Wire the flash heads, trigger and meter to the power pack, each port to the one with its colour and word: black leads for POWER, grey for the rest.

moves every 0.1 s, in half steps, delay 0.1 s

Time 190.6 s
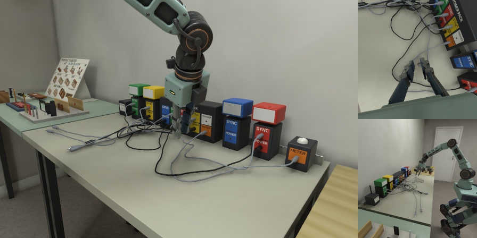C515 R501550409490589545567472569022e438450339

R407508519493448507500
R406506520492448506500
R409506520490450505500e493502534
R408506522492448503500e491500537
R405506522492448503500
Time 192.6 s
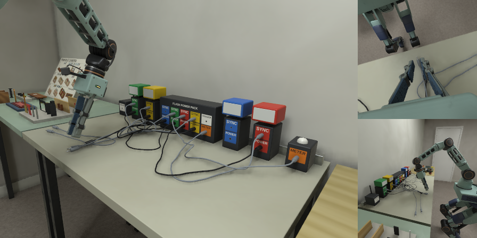C515 R420558427472591469426500568022e427454372

R494504492500496500500
R486510482500490500500
R479520476500488500500
R479530476500486500500
R485536484500490500500
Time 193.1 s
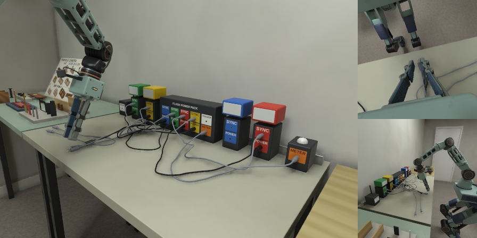C515 R417560424473591467423500563022e426453371

R493536493
R501530501
R507522507
R512512514
R514506518
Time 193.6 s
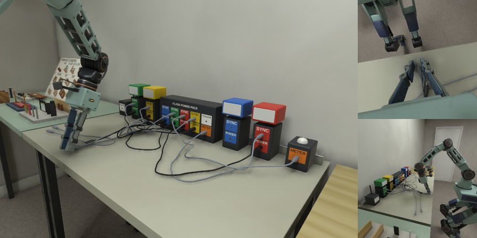C515 R415569422475591466420500560022e428456374

R514502521
R512500519
R509500514
R508500510
hold
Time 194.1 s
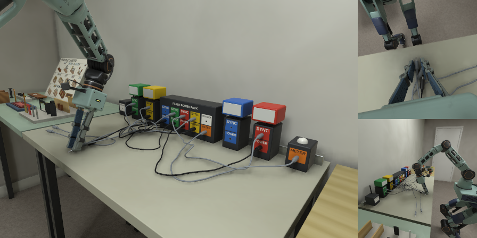C515 R419569427474591466420500560022e429459377

hold
hold
hold
R503496500500504500500
R503492500500510500500
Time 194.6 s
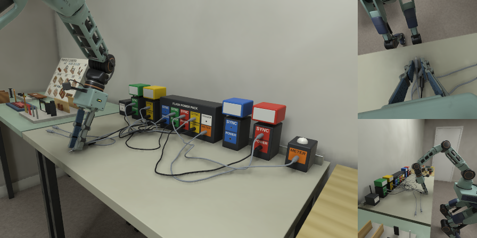C515 R419569428475591466420500560022e430459377

R506488500500518500500
R506488500500522500500
R506498500500518500500
R503508500500512500500
R503514500
